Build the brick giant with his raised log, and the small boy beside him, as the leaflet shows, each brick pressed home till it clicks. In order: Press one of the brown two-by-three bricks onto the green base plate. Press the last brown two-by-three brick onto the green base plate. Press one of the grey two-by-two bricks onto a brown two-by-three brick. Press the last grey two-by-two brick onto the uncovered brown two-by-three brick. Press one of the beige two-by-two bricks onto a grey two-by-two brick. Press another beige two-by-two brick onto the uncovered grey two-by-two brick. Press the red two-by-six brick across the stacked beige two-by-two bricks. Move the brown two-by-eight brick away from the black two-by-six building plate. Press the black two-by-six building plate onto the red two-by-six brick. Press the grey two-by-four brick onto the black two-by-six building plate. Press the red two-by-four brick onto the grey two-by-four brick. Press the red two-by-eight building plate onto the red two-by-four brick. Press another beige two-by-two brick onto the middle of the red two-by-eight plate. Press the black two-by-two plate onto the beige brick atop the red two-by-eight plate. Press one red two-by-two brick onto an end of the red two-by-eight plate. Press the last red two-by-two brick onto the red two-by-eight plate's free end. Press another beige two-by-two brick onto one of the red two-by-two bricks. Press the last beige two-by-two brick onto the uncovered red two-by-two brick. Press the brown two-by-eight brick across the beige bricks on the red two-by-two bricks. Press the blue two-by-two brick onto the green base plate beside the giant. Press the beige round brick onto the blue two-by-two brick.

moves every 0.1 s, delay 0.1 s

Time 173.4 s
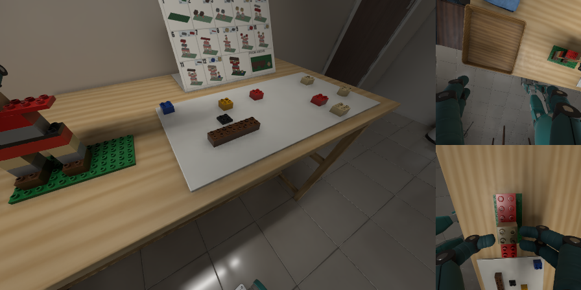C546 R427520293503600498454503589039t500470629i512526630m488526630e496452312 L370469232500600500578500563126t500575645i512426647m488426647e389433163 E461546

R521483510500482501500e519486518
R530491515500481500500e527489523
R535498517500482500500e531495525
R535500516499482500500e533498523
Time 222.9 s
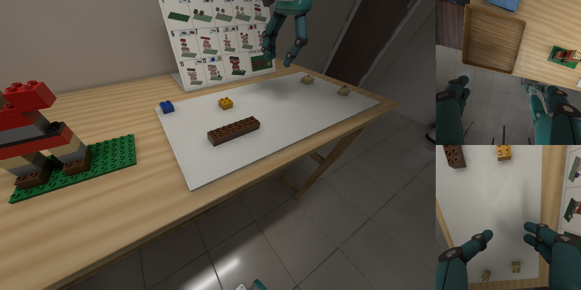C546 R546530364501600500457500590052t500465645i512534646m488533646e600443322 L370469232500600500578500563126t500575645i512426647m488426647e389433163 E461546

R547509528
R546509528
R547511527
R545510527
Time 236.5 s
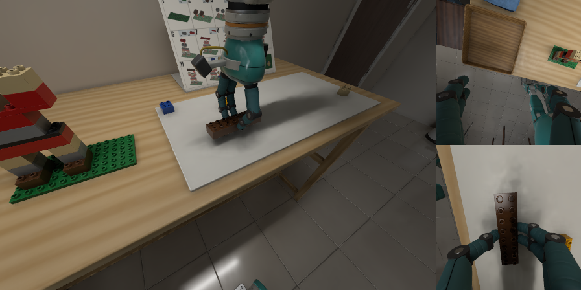C546 R511545315500600500451500587025t500478645i512520646m488521646e574453335 L370469232500600500578500563126t500575645i512426647m488426647e389433163 E461546

R466467494
R460470493499501500500
R459471492e462488502
R459472492500501500500
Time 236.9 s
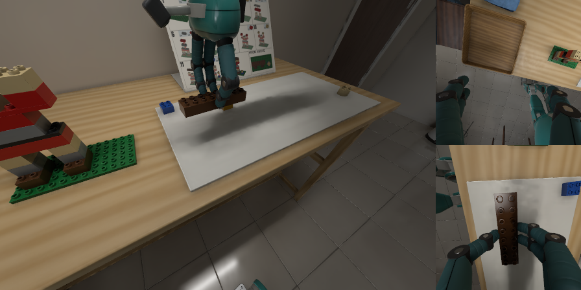C546 R498530313500600500453500588025t500478645i512520646m488521646e565448336 L370469232500600500578500563126t500575645i512426647m488426647e389433163 E461546

R458471492500501500500
R458472492499501500500
R459472493499501500500
R459472493500501500500
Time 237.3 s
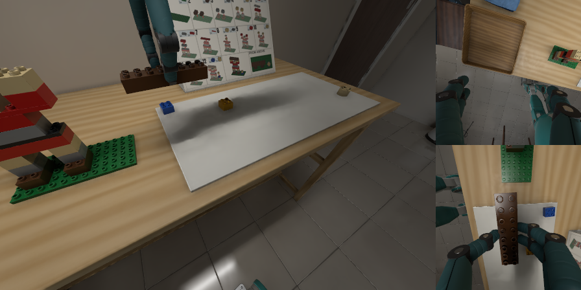C546 R480518309500600499454501589025t500478645i512520646m488521646e547443336 L370470232500600500578500563126t500575645i512426647m488426647e389433163 E461546

R458473492500501500500
R456478491500501500500e460490487
R454484491500501500500e458493484
R453492492e457499482
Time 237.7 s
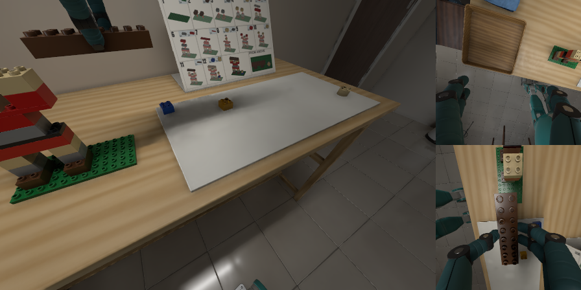C546 R461507306501600499455502589025t500478645i512520646m488521646e530439331 L370470232500600500578500563126t500575645i512426647m488426647e389433163 E461546

R451498492500501501500
R451501491
R452500491500501500500
R458501493
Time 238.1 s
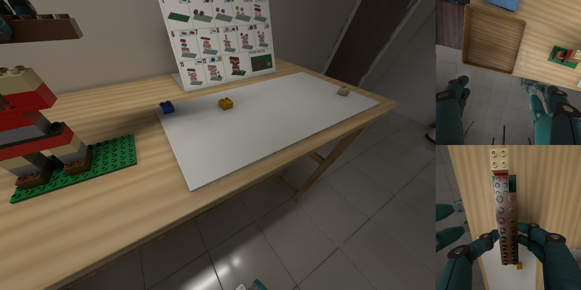C546 R440504302501600498456502590025t500478645i512520646m488521646e511441322 L370469232500600500578500563126t500575645i512426647m488426647e389433163 E461546

R466503494501501501500
R478506496
R488508499
R495506500
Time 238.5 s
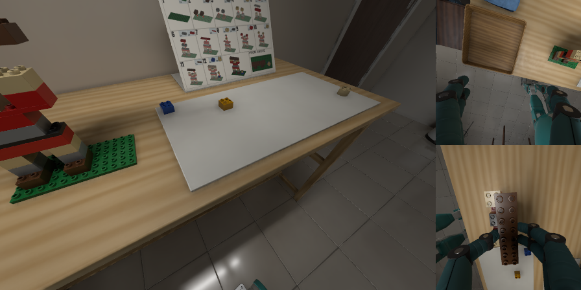C546 R424506299501600498458502591025t500478645i512520646m488521646e496445311 L370469232500600500578500563126t500575645i512426647m488426647e389433163 E461546

R499503500
hold
hold
hold
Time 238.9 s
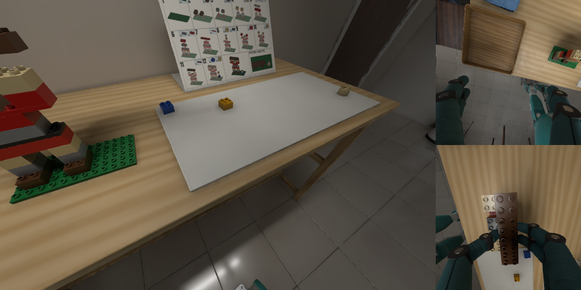C546 R423507300501600499458502591025t500478645i512520646m488521646e496445311 L370469232500600500578500563126t500575645i512426647m488426647e389433163 E461546

R504501492501500500500
R508502484502500499500e502494501
R508503483e502494501
R506503487e502497501
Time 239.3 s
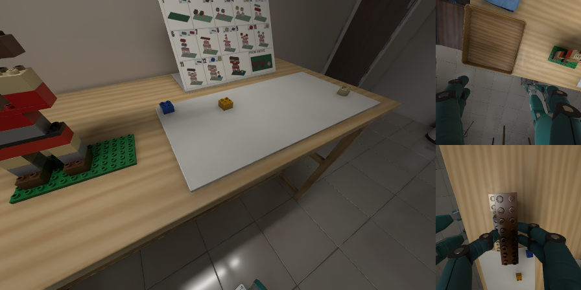C546 R426508295502600501458500591025t500478645i512520646m488521646e497444311 L370469232500600500578500563126t500575645i512426647m488426647e389433163 E461546

R504503493
R501503498
R500506500
R500505500
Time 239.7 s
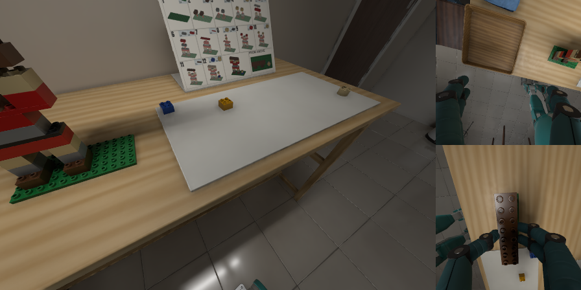C546 R427510292502600500458500591025t500478645i512520646m488521646e497444311 L370469232500600500578500563126t500575645i512426647m488426647e389433163 E461546

R500503500
hold
R500501500
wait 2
R501505500
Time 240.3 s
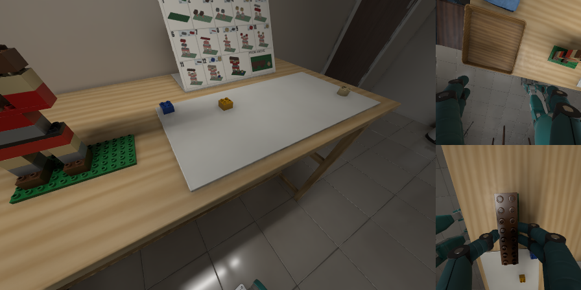C546 R427511292502600500458500591025t500478645i512520646m488521646e497444311 L370469232500600500578500563126t500575645i512426647m488426647e389433163 E461546

R502510500
R503512500
R503514501t500526489
R503513501
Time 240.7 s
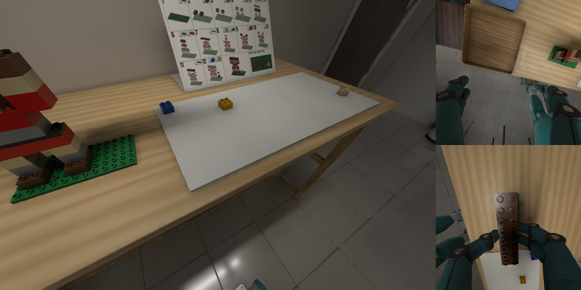C546 R427512292501600500458500591025t500479644i512521646m488521646e497445312 L370470232500600500578500563126t500575645i512426647m488426647e389433163 E461546

Rt500527487m500479492
R502512502
hold
R502511501t500521492i500483494m500484495
R501505501t500508498i500494499m500494499
R499499501t500499500i500501500m500501500
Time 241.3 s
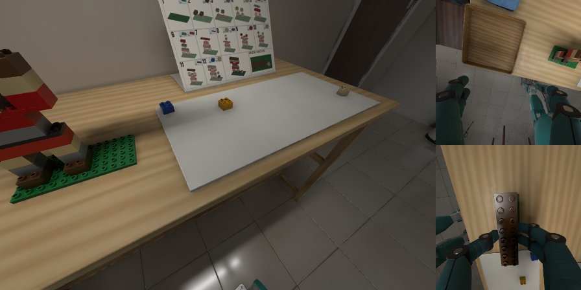C546 R427512292500600500458500591025t500478644i512520646m488520646e497445312 L370470232500600500578500563126t500575645i512426647m488426647e389433163 E461546

R499498501t500498500i500502500m500502500
Rt500498500i500503500m500503500
R500497500t500497500i500504500m500504500
R500495500t500495500i500506500m500505500
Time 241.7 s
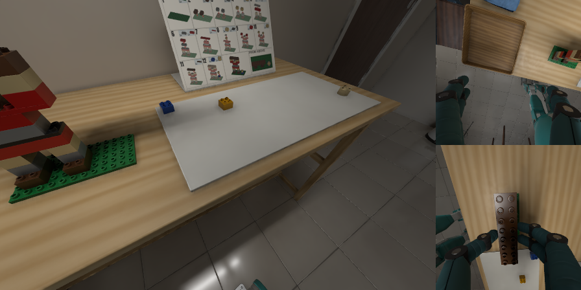C546 R427511292502600500458500591031t500475645i512523646m488523646e497445312 L370469232500600500578500563126t500575645i512426647m488426647e389433163 E461546

R500491500
R499487500
R499487500t500500501
R500492500
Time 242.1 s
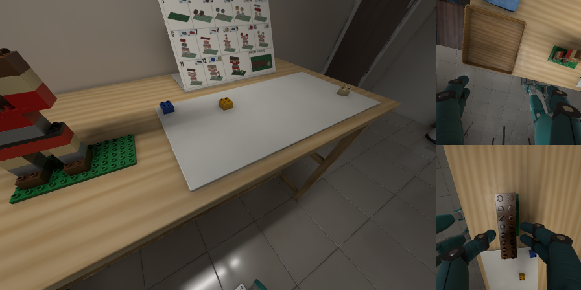C546 R427507292502600501458500591041t500470645i512528646m488527646e497443311 L370469232500600500578500563126t500575645i512426647m488426647e389433163 E461546

R500496500
R500499500
hold
hold
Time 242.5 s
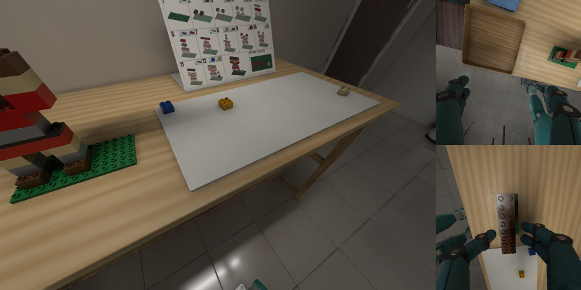C546 R427505292502600500458500591041t500471646i512529646m488528646e497442311 L370469232500600500578500563126t500575645i512426647m488426647e389433163 E461546

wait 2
Rt500505500i500495500m500496500
hold
Rt500505500
Rt500505500i500496500m500496501
Rt500505500i500496500m500496501
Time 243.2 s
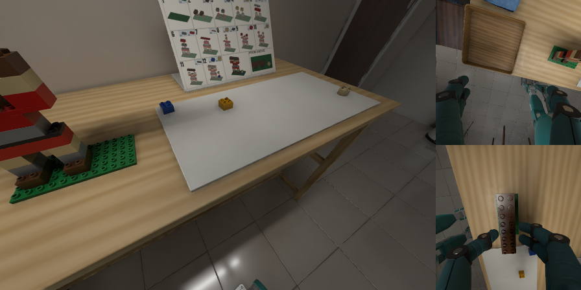C546 R427505292502600500458500591032t500476646i512524646m488524646e497442311 L370469232500600500578500563126t500575645i512426647m488426647e389433163 E461546

Rt500505500i500496500m500496500
Rt500505500i500496500m500494500
Rt500505500i500496500m500494500
Rt500505500i500496500m500495500
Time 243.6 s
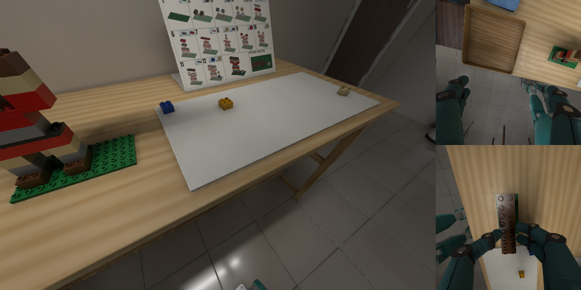C546 R427505292502600500458500591021t500482646i512520646m488520647e497442311 L370469232500600500578500563126t500575645i512426647m488426647e389433163 E461546

Rt500505500i500496500m500494500
Rt500505500i500496500m500494500
Rt500505500i500496500m500495500
Rt500505500i500496500m500494500
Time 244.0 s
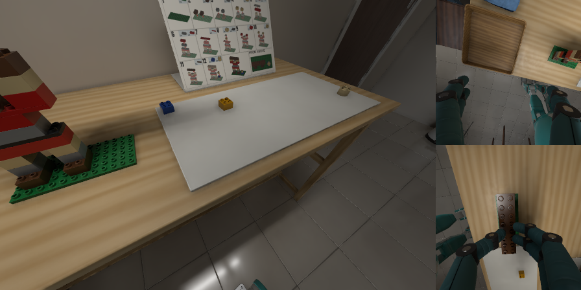C546 R427505292502600500458500591008t500488646i512515646m488512647e497442311 L370469232500600500578500563126t500575645i512426647m488426647e389433163 E461546

Rt500505500i500496500m500494500
Rt500504500i500496500m500494500
Ri500495500
Ri500495500
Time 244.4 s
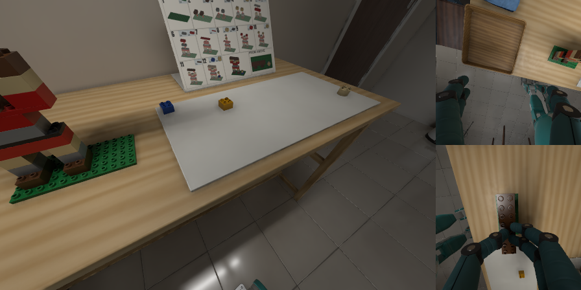C546 R427505292502600500458500591000t500494646i512511646m488506647e497442311 L370469232500600500578500563126t500575645i512426647m488426647e389433163 E461546

Ri500495500
Rt500504498i500498499m500497498
Rt500510495i500495497m500492496
Rt500517491i500489494m500486493
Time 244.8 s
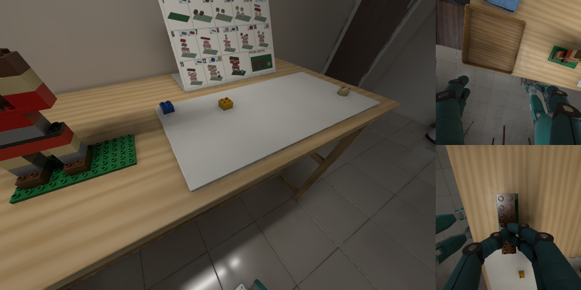C546 R427505292502600500458500591000t500495645i512506646m488504647e497442311 L370469232500600500578500563126t500575645i512426647m488426647e389433163 E461546

Rt500515492i500490495m500488494
Rt500507496i500496498m500493497
Rt500500501i500501501m500499500
R500501500t500499500i500502501
R500502500m500499499
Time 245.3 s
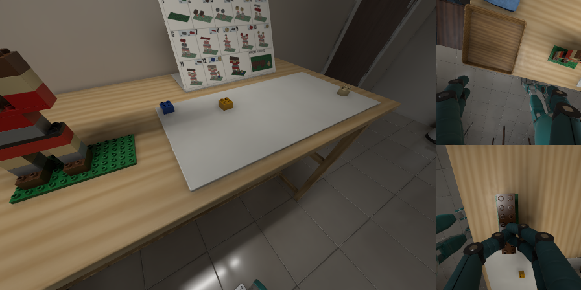C546 R427505292502600500458500591000t500497645i512505646m488504647e497442311 L370469232500600500578500563126t500575645i512426647m488426647e389433163 E461546

R500503500t500500499i500501500m500499499
Rt500501499i500500499
Rm500498499
Ri500499500
hold
R500501500
R500503500
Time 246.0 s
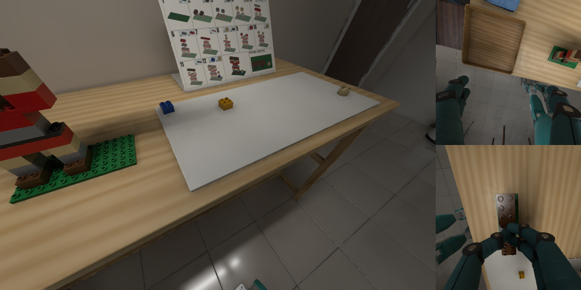C546 R427506292502600500458500591000t500496644i512506646m488504646e497443311 L370469232500600500578500563126t500575645i512426647m488426647e389433163 E461546

R500506500
R500509500
R500512500m500499500
R501516499
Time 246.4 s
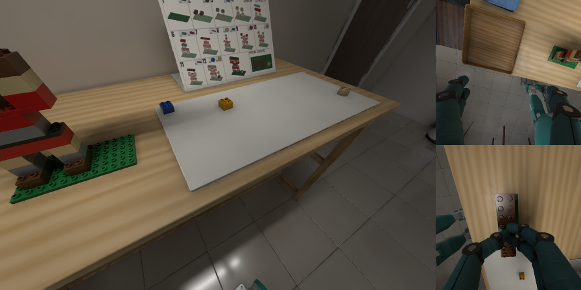C546 R427507293501600501458500591000t500495645i512505645m488503645e497443311 L370469232500600500578500563126t500575645i512426647m488426647e389433163 E461546

R501518499t500511494i500494498m500494497e499506501
Rt500521488i500487495m500487494
Rt500525484i500484493m500484492
Rt500525485
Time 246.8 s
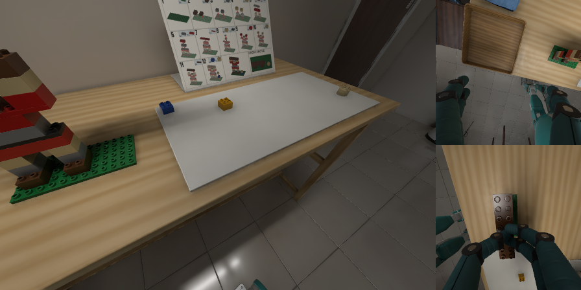C546 R426508293500600501458499591000t500497644i512502642m488499643e497443312 L370470232500600500578500563126t500575645i512426647m488426647e388433163 E461546

Rt500522486i500488495
R501515500t500521487m500485493
R501516501
R501517501t500522487
Rt500522486
hold
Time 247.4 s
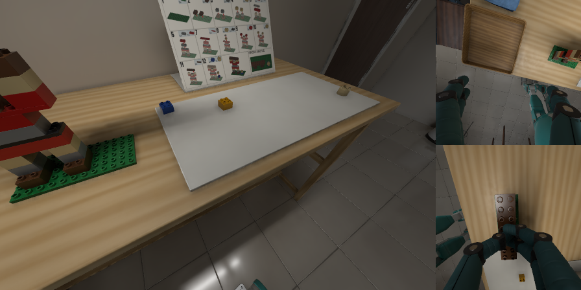C546 R426508293500600501458500591000t500500643i512500642m488498643e497443312 L370469232500600500578500563126t500575645i512426647m488426647e388433163 E461546

Ri500488494
hold
R501510501
R501496501
R501489501t500521487i500489495
R500489500t500518488i500490495m500488493
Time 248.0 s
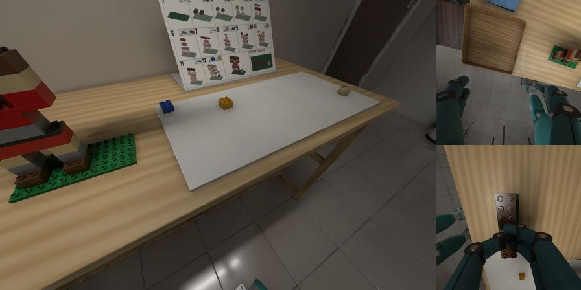C546 R427507293502600500458500591000t500500643i512500643m488498644e497443311 L370469232500600500578500563126t500575645i512426647m488426647e389433163 E461546

Rt500516490i500492496m500490494
Ri500491496
Rt500518488i500489495m500487493
Rt500520487i500488494m500486492
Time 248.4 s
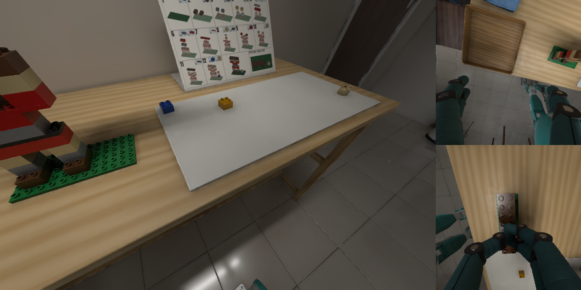C546 R427505292502600501458500591000t500500643i512501643m488499644e497441311 L370469232500600500578500563126t500575645i512426647m488426647e389433163 E461546

Rt500519487
R500502500t500519488m500487493
Rt500514491i500493496m500491495
Rt500508495i500497499m500495498
Rt500503498i500502501m500499500
